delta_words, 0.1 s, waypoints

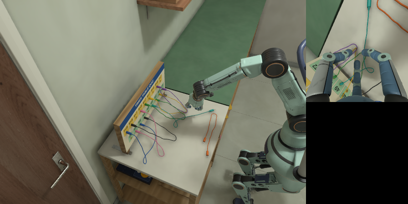R 183 1081 955, -5 92 39, -24 37 -90, 28, tips 0 -22 147, 19 11 147, -19 11 146. Base. Camera 1198, -4 73 68, 100 6 0

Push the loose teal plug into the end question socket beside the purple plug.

R right 23 down 8 away 5 tipaway 2 cw 16 tipright 6 close 1i501500500m500500500 B500500500
